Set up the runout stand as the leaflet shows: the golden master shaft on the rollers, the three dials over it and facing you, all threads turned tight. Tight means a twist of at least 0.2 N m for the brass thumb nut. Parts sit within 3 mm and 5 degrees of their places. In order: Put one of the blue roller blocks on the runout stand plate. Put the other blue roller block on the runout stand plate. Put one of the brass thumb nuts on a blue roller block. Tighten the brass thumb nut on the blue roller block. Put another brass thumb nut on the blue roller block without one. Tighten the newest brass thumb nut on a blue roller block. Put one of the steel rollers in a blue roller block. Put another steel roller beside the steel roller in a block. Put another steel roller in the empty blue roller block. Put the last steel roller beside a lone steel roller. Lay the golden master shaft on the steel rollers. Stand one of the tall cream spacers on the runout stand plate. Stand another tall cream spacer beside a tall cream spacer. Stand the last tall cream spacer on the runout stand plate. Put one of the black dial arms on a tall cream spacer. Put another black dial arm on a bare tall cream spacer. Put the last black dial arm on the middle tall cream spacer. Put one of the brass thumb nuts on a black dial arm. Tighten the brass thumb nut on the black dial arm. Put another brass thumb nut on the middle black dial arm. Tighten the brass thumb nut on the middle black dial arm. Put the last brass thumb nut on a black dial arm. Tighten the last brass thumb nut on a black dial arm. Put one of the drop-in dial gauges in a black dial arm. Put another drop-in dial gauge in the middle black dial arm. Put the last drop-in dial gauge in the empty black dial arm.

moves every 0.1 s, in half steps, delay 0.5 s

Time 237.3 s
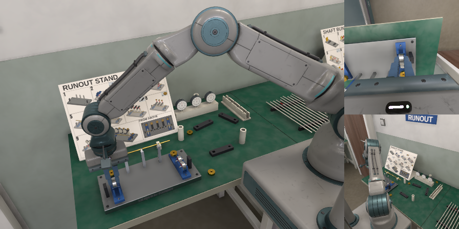C532 R445645385500600500407501463011e518537393

R501508499
R500510500
R500510500
R503512500
R503512500
R500510500
R500510500
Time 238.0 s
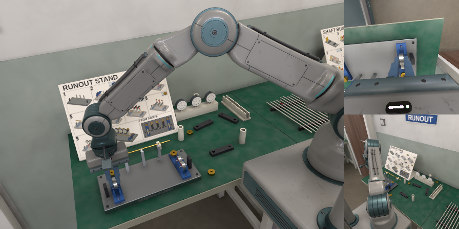C532 R445646385501600500407501463011e517537393

R500510500
R500510500
R501510501
hold
hold
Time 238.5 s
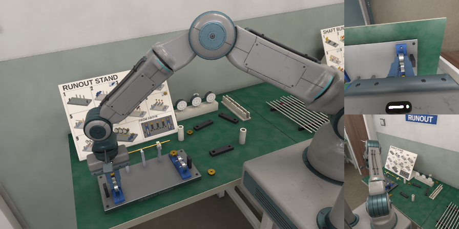C532 R445649385501600500407501463011e516540393

R500500500
hold
hold
hold
R500500500500500500510
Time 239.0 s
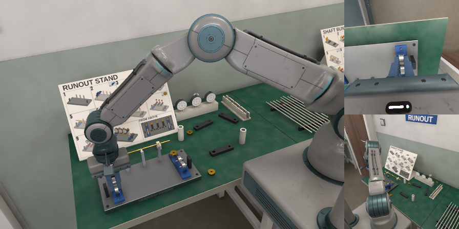C532 R445651385501600500407501462011e516540393

R500500500500500500509
hold
hold
hold
hold
R501496501
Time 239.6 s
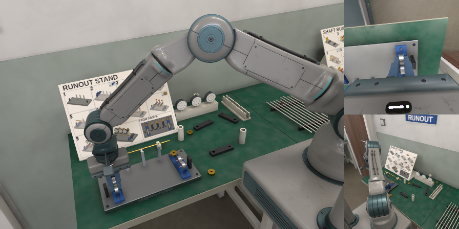C532 R445651385501600500407501463021e516540393

R503490503
R505474509500494500500
R507456517500486500504
R515440535500474500500
R522434552500462500500
R529438568500450500500
R534444580500440500500
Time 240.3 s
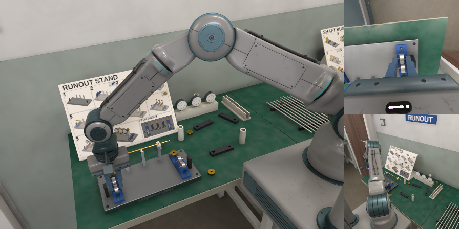C532 R446649386501600500408501461020e517539394

R537458590500432500500
R541472594500428500500
R541494597500428500500
R540510596501426499500
R538528594501428499500e533522573
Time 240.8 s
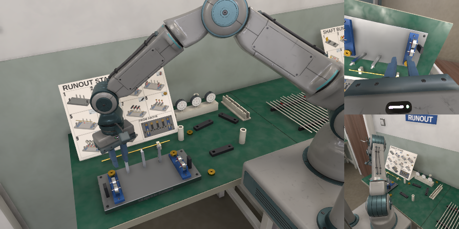C532 R452633400501600500430500429024e527528404

R537544590500432500500
R535558584500438500500
R531564571500444500500
R522562555500456500500
R517556541501470501500
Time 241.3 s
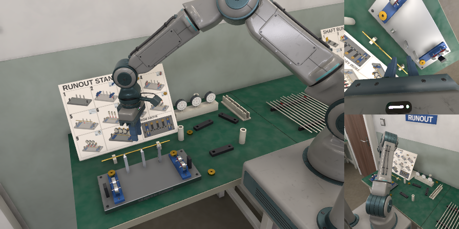C532 R462632425501600500489500401024e538528422

R510540523501484501500
R505524509500492500500
R501512501
hold
hold
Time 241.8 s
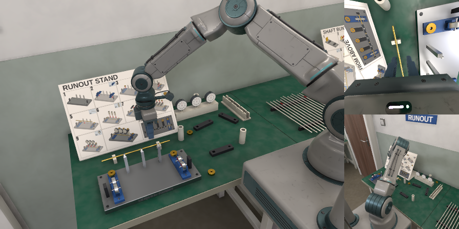C532 R469648443500600500534500406024e542538436

hold
hold
R499510499
R496524498
R496540498501502501500
R496548498
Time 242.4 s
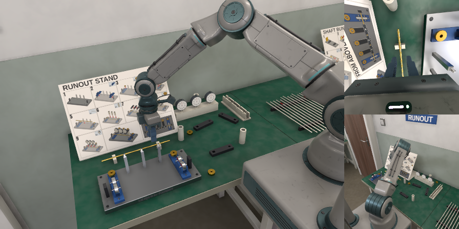C532 R470651444500600500538500407024e542541437

R497538500
R497524500
R500510500
R501504499
hold
R500500500500500500476
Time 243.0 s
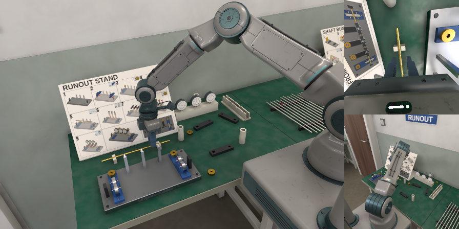C532 R469660443500600500537500407024e538546438

hold
hold
hold
hold
hold
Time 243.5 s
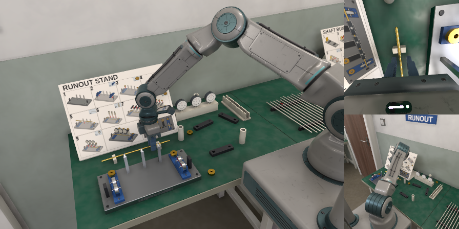C532 R469662443499600500537500407019e538547438

R502494496
R503484495
R505462490
R506442486
R512422471
R517412456499500499500e531434481
R525410441
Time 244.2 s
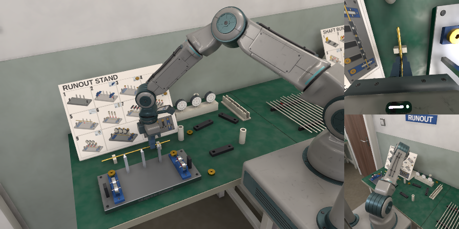C532 R469661444499600500537501407004e538546437

R531420430
R535444418
R536470411499500499500
R536506411
R533534417499500499500
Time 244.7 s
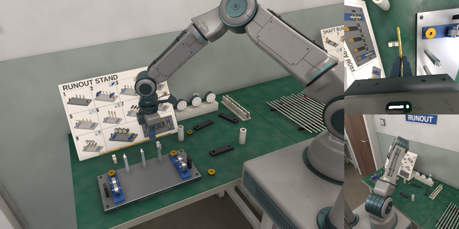C532 R471646437500600500537501407004e543534434

R527554434
R518556454
R511544474
R506528489
R503514497
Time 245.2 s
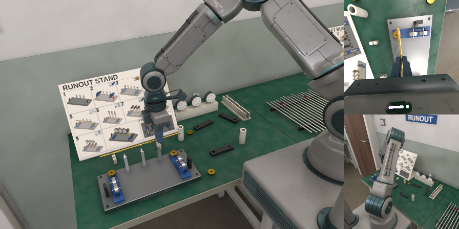C532 R481635414500600500537500407004e547519422

hold
hold
hold
R500500500
R500504500501498499500
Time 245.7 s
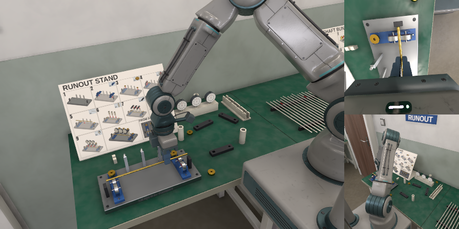C532 R485646405501600500537499407004e542521420

R499508499
R499510499
R500510500
R501508501
R500508500
R501510499e498508507
R500510500
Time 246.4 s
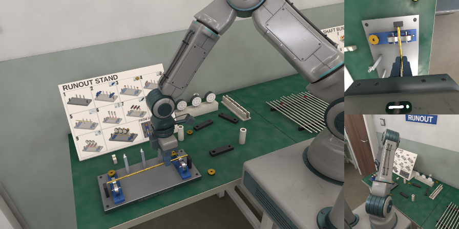C532 R485648405502600500538500407004e540523419

R501508501
R500506500
hold
hold
hold
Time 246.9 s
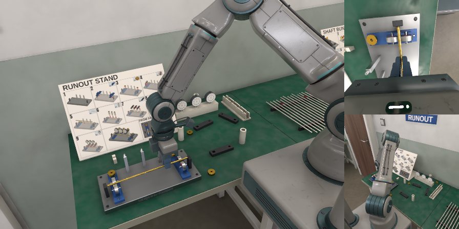C532 R485651405502600500538500407004e539525420

R500500500500500500511
hold
hold
hold
hold
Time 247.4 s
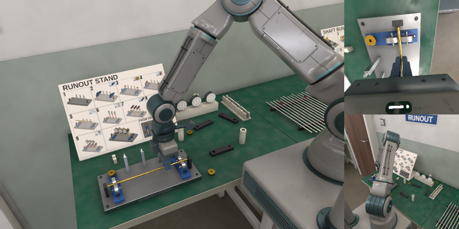C532 R485652405501600500538500407004e539525420

hold
R503492500
R501484501
R502466506500502500500
R503452516500508500528
R510450539500522500500
R516458563500536500500
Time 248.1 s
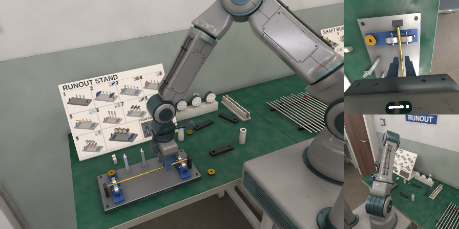C532 R485652405501600500538500407015e539525420

R520474589500550500500
R525490606500560500500
R529498616499564501500
R530500618499566501500
R529502614500564500500
